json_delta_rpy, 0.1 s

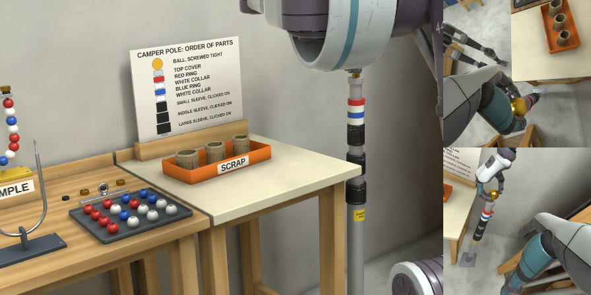R 539 -363 1166, 0 0 -100, 100 0 0, 119, tips 21 -14 152, 30 130 154, 6 130 155. L 794 -175 1106, 40 -32 -86, 69 -52 51, 43, tips 21 -25 153, 30 -89 154, 5 -88 155. Camera -815 522 1367, 95 -15 -29, -18 -98 -7

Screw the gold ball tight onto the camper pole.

{"right": {"position": {"x": 0.0, "y": -0.1, "z": 0.0}}, "left": {"position": {"x": 0.0, "y": -0.1, "z": 0.0}, "grip": 0.37}}
